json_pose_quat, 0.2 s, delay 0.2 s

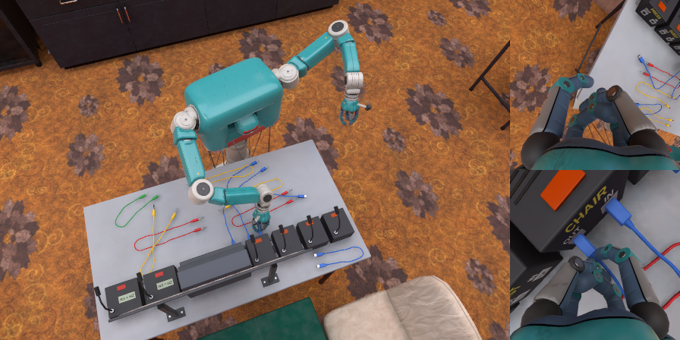R 527 -169 33, 39 -33 -86, -88 14 -46, 0, tips 0 16 97, 9 0 122, 0 -15 73, -5 0 119. L 357 415 294, 38 -17 -91, 82 -38 42, 0, tips 0 -16 97, 12 0 123, 0 16 73, -12 0 123. Base. Camera 960 -478 1659, -39 25 -88, 51 86 1
{"right": {"position": [0.527, -0.169, 0.033], "rotation": [0.053, -0.602, 0.753, -0.262], "gripper": 0.000, "thumb": [0.000, 0.016, 0.097], "index": [0.009, 0.000, 0.122], "middle": [0.000, -0.015, 0.073], "ring": [-0.005, 0.000, 0.119]}, "left": {"position": [0.357, 0.415, 0.294], "rotation": [0.180, 0.823, 0.526, 0.119], "gripper": 0.000, "thumb": [0.000, -0.016, 0.097], "index": [0.012, 0.000, 0.123], "middle": [0.000, 0.016, 0.073], "ring": [-0.012, 0.000, 0.123]}, "base": [0.000, 0.000, 0.000]}

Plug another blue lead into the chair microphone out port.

{"right": {"position": [0.531, -0.171, 0.033], "rotation": [0.060, -0.599, 0.752, -0.268], "thumb": [0.000, 0.023, 0.085], "index": [-0.006, 0.000, 0.114], "middle": [0.000, -0.017, 0.078], "ring": [0.007, 0.000, 0.112]}, "left": {"position": [0.361, 0.415, 0.293], "rotation": [0.179, 0.823, 0.527, 0.117], "thumb": [0.000, -0.024, 0.084], "middle": [0.000, 0.017, 0.078]}}
